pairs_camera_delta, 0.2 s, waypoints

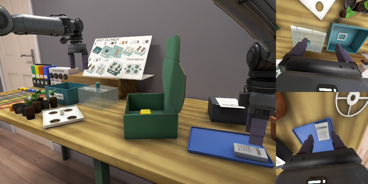R 317 115 452, 2 97 24, -45 22 -87, 60. L -319 -136 893, 2 97 24, -85 -12 52, 94. Base. Camera 294, -2 -97 -24

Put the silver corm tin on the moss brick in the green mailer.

R: position x=-13 y=+17 z=+11 | L: position x=+0 y=+0 z=+0 | base forward=+0 left=+0 turn_left=+0.0
